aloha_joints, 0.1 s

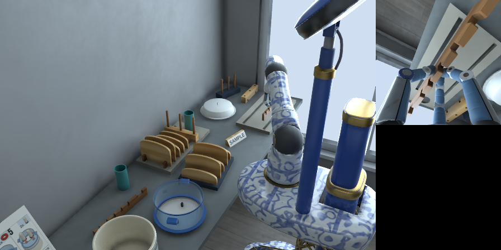R joints 59 62 -13 51 10 68 -67, 319 -572 106, -4 -2 -100, 100 -4 -4, 5, tips 0 -14 145, 5 7 142, -5 7 142. Torso joints 514. Base. Camera -246 1166 1133, 46 -71 -54, -86 -51 -5
[1.030, 1.079, -0.233, 0.884, 0.172, 1.190, -1.170, 0.04, 0.000, -0.014, 0.145, 0.005, 0.007, 0.142, -0.005, 0.007, 0.142, 0.514, 0.000, 0.000, 0.000]

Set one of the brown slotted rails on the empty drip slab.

[1.029, 1.078, -0.234, 0.887, 0.171, 1.188, -1.169, 0.20, 0.000, 0.015, 0.125, -0.021, -0.012, 0.114, 0.023, -0.013, 0.114, 0.514, 0.000, -0.011, 0.000]
